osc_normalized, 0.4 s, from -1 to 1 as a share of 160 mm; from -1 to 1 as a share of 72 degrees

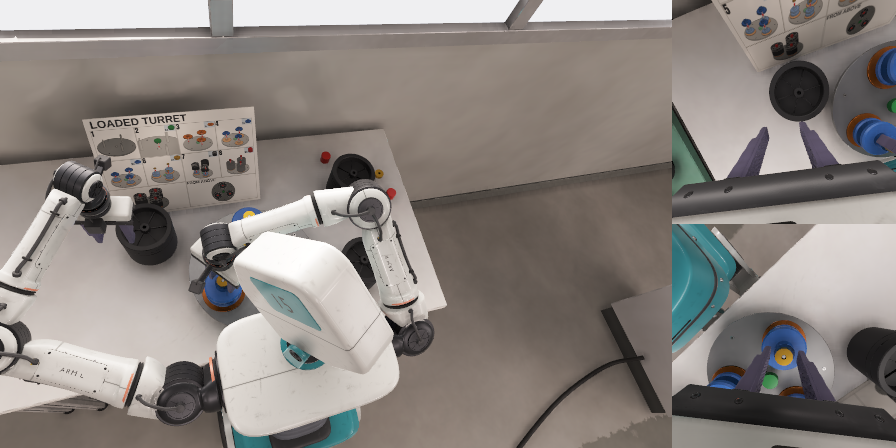R 297 126 148, 0 0 -100, 77 64 0, 48. L 438 346 204, 0 0 -100, -20 -98 -1, 57. Base. Camera -26 146 1196, 35 -30 -89, -28 -94 20

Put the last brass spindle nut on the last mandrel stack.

[0.078, -0.150, 0.130, -0.001, 0.000, 0.118, 0.15, 0.000, 0.000, 0.000, 0.000, 0.000, 0.000, 0.11, 0.000, 0.000, 0.000]
